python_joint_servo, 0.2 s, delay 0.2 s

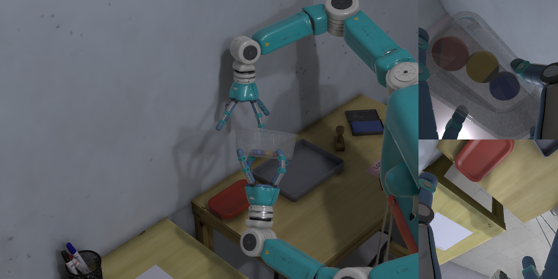R joints 76 93 -81 98 -65 70 67, 438 -443 290, 7 26 -96, -63 76 15, 126, tips 0 -73 123, 96 0 108, 0 73 124, -96 0 108. L joints 51 -8 -47 49 1 70 4, 415 -167 389, -16 -63 76, 66 -64 -40, 70, tips 0 40 123, 80 0 120, 0 -44 123, -85 0 117. Torso joints 490. Camera 597 1179 1402, -3 -81 -58, -100 7 -5
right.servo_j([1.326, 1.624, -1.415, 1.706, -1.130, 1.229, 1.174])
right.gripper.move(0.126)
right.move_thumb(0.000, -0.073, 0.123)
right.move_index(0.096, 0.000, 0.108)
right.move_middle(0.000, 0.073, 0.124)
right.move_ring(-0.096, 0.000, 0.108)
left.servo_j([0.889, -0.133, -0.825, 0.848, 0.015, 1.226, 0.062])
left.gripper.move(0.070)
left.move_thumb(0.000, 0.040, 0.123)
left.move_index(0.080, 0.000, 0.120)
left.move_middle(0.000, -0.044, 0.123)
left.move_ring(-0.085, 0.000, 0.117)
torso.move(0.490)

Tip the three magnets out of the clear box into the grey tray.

right.servo_j([1.413, 1.701, -1.299, 1.808, -0.959, 1.298, 1.262])
right.move_thumb(0.000, -0.074, 0.123)
right.move_index(0.096, 0.000, 0.109)
right.move_middle(0.000, 0.072, 0.124)
right.move_ring(-0.097, 0.000, 0.108)
left.servo_j([0.889, -0.132, -0.825, 0.850, 0.015, 1.223, 0.063])
left.gripper.move(0.055)
left.move_thumb(0.000, 0.010, 0.112)
left.move_index(0.077, 0.000, 0.121)
left.move_middle(0.000, -0.002, 0.107)
left.move_ring(-0.081, 0.000, 0.120)
